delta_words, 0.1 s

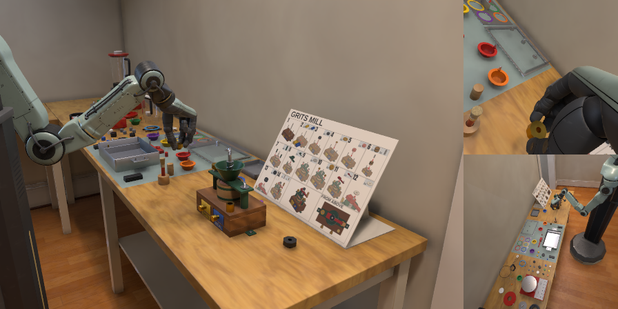R -172 378 1202, 0 100 0, 59 0 81, 19, tips 19 36 148, 31 75 150, 7 73 149, -13 52 67. Base. Camera 1327, 0 33 94, 100 0 0

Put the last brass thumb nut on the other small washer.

R left 1 away 1 tipaway 0 close 14t502511497i499492498m500497499r500500500 B478501468
